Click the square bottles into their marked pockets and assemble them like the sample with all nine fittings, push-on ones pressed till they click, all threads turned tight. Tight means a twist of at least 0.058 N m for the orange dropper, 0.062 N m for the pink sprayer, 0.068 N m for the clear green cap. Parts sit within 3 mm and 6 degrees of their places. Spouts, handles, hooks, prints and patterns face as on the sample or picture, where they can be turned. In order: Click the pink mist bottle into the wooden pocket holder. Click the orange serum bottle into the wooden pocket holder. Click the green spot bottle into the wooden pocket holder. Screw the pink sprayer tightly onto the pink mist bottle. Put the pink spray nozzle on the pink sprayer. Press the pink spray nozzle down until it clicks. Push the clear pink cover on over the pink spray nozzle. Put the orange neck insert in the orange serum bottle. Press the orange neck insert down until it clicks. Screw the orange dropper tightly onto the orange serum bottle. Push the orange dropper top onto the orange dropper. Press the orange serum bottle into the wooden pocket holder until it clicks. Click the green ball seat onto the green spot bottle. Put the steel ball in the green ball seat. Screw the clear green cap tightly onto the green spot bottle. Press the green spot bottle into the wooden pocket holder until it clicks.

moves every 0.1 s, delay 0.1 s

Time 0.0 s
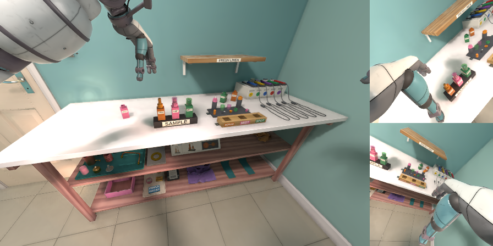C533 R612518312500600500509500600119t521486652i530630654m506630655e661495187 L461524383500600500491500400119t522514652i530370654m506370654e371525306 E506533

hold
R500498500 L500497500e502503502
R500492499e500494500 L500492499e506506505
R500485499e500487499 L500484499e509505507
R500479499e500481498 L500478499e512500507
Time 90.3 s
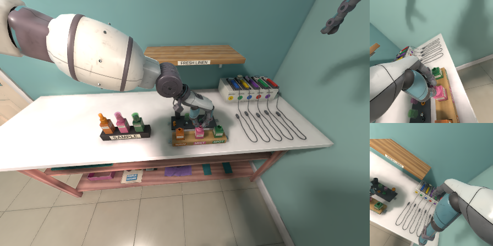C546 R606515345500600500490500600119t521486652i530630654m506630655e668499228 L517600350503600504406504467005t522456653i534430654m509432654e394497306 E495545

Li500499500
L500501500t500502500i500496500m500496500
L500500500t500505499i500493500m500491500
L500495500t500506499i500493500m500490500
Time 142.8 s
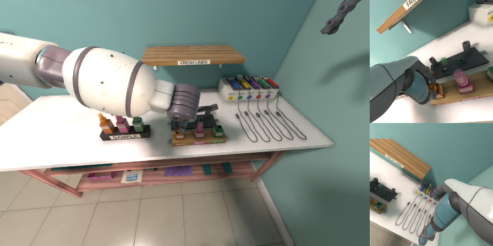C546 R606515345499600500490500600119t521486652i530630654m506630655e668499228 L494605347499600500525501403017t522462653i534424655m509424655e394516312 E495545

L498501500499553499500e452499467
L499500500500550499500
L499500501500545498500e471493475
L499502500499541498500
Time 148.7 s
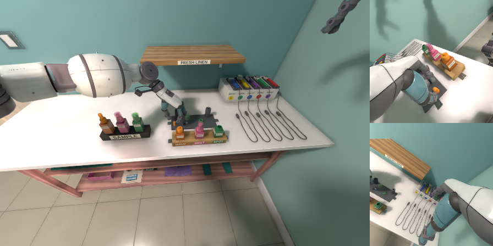C546 R606515344500600500490500600119t521486652i530630654m506630655e668499228 L484614373500600500402500521030t521467654i534417655m509417654e382535307 E495545

hold
L501504499t500496500i500505500m500503500
L501507498t500494500i500506500m500505500
L501512499t500494500i500506500m500505500
L500514500t500498500i500502500m500501500
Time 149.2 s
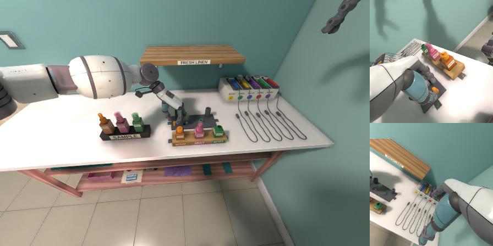C546 R606515344500600500490500600119t521486652i530630654m506630655e668499228 L485616373500600500402500522022t522463654i534421655m509420655e382536307 E495545

L500514500t500495498i500504499m500502499
L500511500501499500500t500499500i500501500m500502500e500503500
L501507500e500501500
L500503500i500499500e500499500
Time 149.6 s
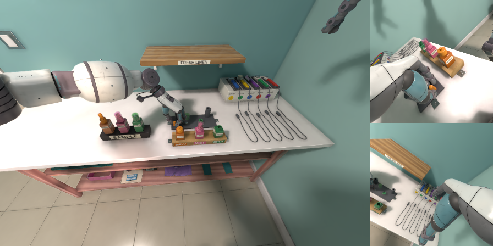C546 R606515344500600500490500600119t521486652i530630654m506630655e668499228 L485621373500600501402500521016t522460653i534424655m509423654e382539307 E495545

L500501500
hold
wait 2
Lt500497500i500501500m500502500
Lt500494500i500505500m500505500
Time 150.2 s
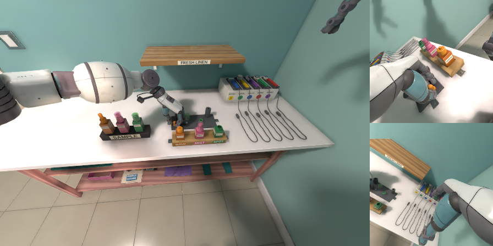C546 R606515344500600500490500600119t521486652i530630654m506630655e668499228 L485622373500600501402500521017t522461654i534424654m509423654e382539307 E495545

Lt500494500m500505500
Lt500494500i500505500m500505500
Lt500494500i500505500m500505500
Lt500500499i500505500m500500499
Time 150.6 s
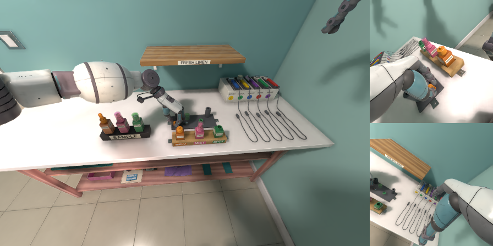C546 R606515344500600500490500600119t521486652i530630654m506630655e668499228 L485622373500600501402500521006t522455654i534428655m509428655e382539307 E495545

Lt500493498i499502499m500503499
Lt501487495i498504498m500505497
L500499500t501484495m499506497
L501494499t501489496
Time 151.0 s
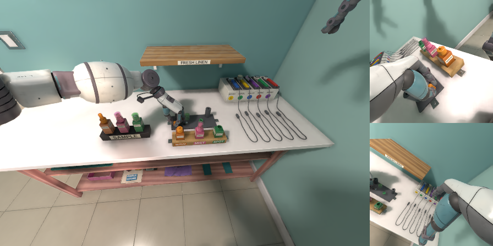C546 R606515344500600500490500600119t521486652i530630654m506630655e668499228 L485622373500600501402500521004t522453653i534429655m509429655e382539307 E495545

L502488498t501490497i499505498
L504480494m500505498
L507473488e498483498
L510466482e496477496
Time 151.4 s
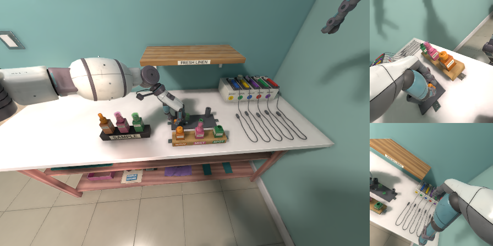C546 R606515344500600500490500600119t521486652i530630654m506630655e668499228 L486616371500600501402500521003t522453653i533429655m509429654e382537307 E495545

L512463476e494475494
L511465469499498500500e489477490
L511468466500497500500t500489497i499506498e489476489
L509477466500497500500t501488496m500506498e489481489
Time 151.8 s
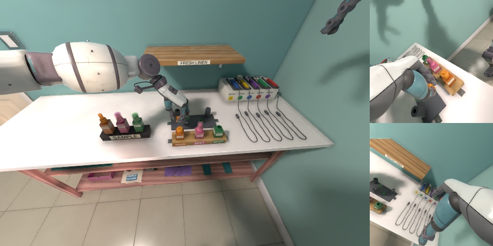C546 R606516345499600500490500600119t521486652i530630654m506630655e668499228 L490602361500600501402499519003t522453653i533429655m509429654e379527304 E495545

L507485469t501486495i499507497m500507497e489487490
L504493475e493494493
L503497482e495495495
L501502490
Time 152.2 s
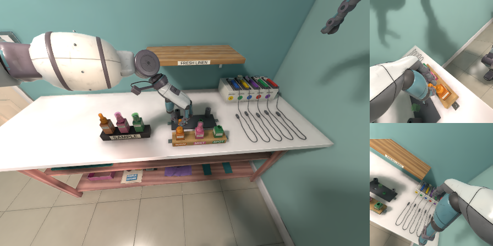C546 R606515345500600500490500600119t521486652i530630654m506630655e668499228 L493596350499600502401499517003t522452653i534430654m509429654e375521300 E495545

L500502496
hold
hold
hold
L498502500501500496500
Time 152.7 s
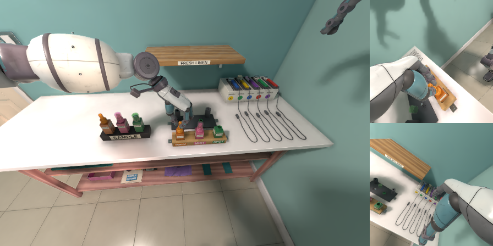C546 R606516345500600500490500600119t521486652i530630654m506630655e668499228 L493597348500600501402499517003t522452653i534430654m509429654e374521299 E495545

L496504500502500493500
L496506500502500494500
L498504500
L500504500
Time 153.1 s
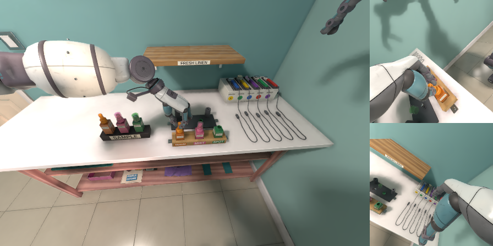C546 R606516345499600500490500600119t521486652i530630654m506630655e668500228 L493598348506600503402505517003t522452653i534430654m509429654e370525297 E495545

L501504500
hold
hold
hold
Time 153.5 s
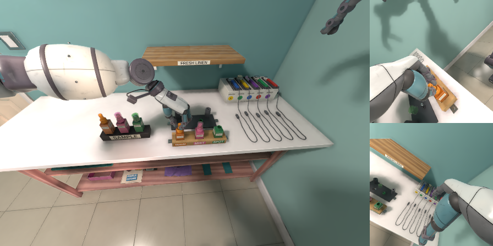C546 R606516345500600500490500600119t521486652i530630654m506630655e668499228 L493600348506600504402506517003t522452653i534430654m509429654e370526297 E495545

L500502500
L500505500
L500510500e501501501
L500514500
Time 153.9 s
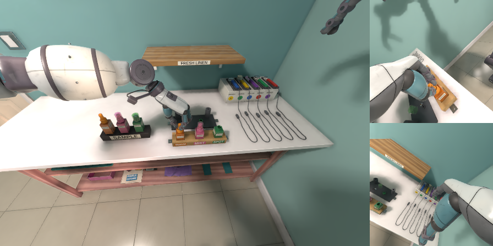C546 R606516345500600500490500600119t521486652i530630654m506630655e668499228 L493601348506600504402506517003t522452653i534430654m509429654e370527297 E495545

L500517500
L499520500
L499519500
hold
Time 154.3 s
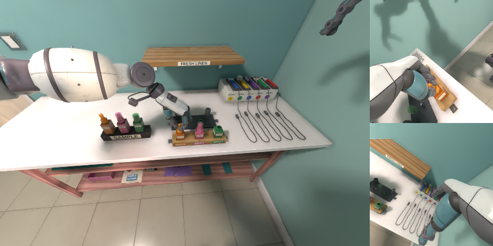C545 R606516345500600500490500600119t521486652i530630654m506630655e668500229 L493602349507600504402506517002t522452652i534430653m509430653e370528298 E495545

hold
L500511500t501489497i499504499m500504499
L500505500t500496499i500501500m500502500
L500503500t500501500i500499500m500500499
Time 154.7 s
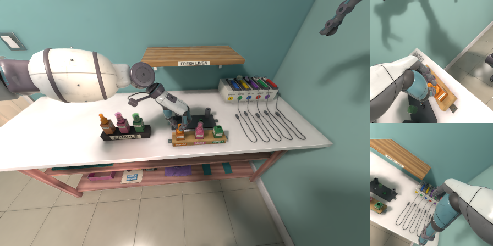C545 R606516345500600500490500600119t521486652i530630654m506630655e668500229 L493602348507600504402506517002t522452652i534430654m509430653e370528298 E495545

L500503500m500499500
Lt500501500i500499500
Lt500501500i500499500m500499500
L500502500t500503500i500497500m500496500
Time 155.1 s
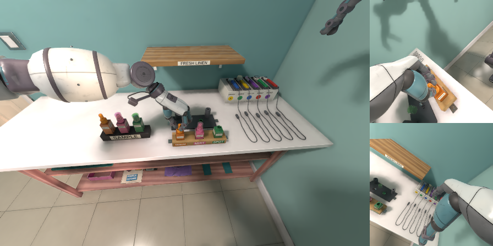C546 R606516345500600500490500600119t521486652i530630654m506630655e668500228 L493602348507600504402506517005t522454653i534429654m509429653e370528297 E495545

L500502500499499500500t500509500i500491500m500491501
L501504500499495501500t500515500i500486500m500485501e501492500
L502506500499491502500t500514500i499484500m500485501
L503506499499489503500t500512501i499487501m500488501
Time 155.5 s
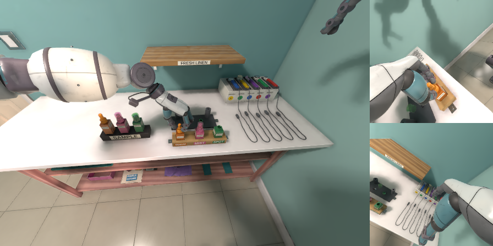C546 R606516345500600500490500600119t521486652i530630654m506630655e668499228 L493603348506600503401505513027t522465653i534418654m509417654e370526297 E495545

L503506499499488503500t500509501i500491501m500492501
L502508499498487503500i500496501
L502508500498488502500
L501510501499493501500
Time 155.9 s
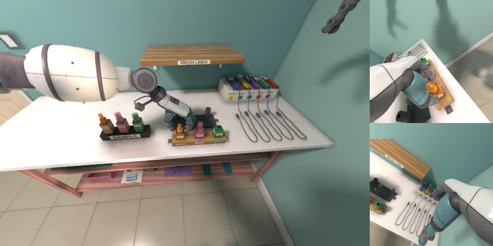C546 R606515344500600500490500600119t521486652i530630654m506630655e668499228 L494605347501600501400501495048t521475654i534407655m509407655e372521298 E495545

L501513500e504499503
L500515500
L500512500
L500508500
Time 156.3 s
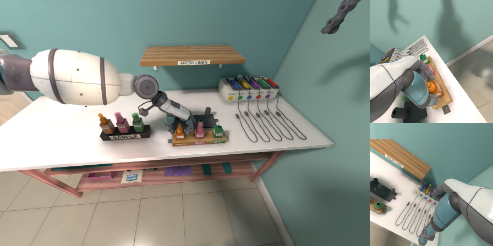C546 R606515345500600500490500600119t521486652i530630654m506630655e668499228 L494611348500600500400500492049t521476654i533407655m509407655e373520299 E495545

L500503500
hold
hold
Lt500496500i500502500m500502500
Lt500492500i500505500m500505500
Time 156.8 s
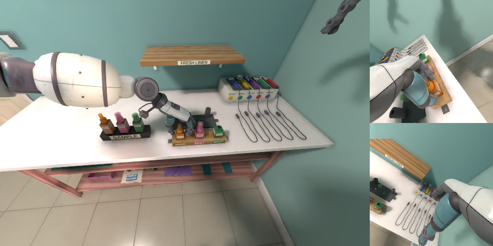C546 R606516345500600500490500600119t521486652i530630654m506630655e668499228 L494612348500600501400501492049t521476654i533407655m509407655e373521299 E495545

Li500505500m500505500
Lt500494500i500505500m500505500
Lt500500499i500506500m500505500
Li500506500m500505500
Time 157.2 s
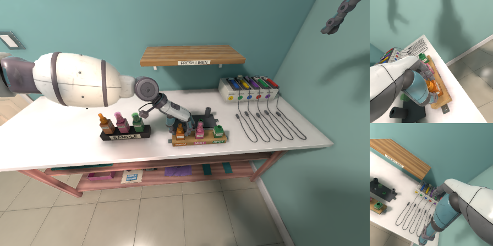C546 R606516345500600500490500600119t521486652i530630654m506630655e668499228 L494612348500600501400500492036t521469654i533413655m509413655e373521299 E495545

Lt500498499i500501499m500501499
Lt501483497i499504499m500504498
Lt503470492i499510497m500510496
Lt504463488i498516496m499515495
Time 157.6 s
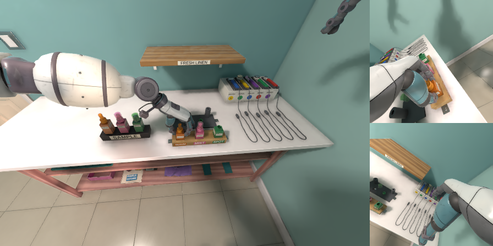C546 R606516345500600500490500600119t521486652i530630654m506630655e668499228 L494612348500600501400501492033t521468653i533414655m509414654e373521299 E495545

Li498517495m499516494
L500500500i498518495
L500499500
L501498500
L501497500
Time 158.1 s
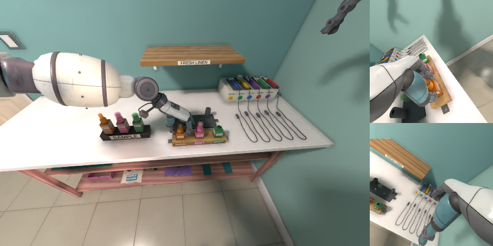C546 R606516345500600500490500600119t521486652i530630654m506630655e668499228 L494612347500600500400500492032t522467653i533415655m509415654e373521299 E495545

L500497500
hold
hold
hold
L500499500
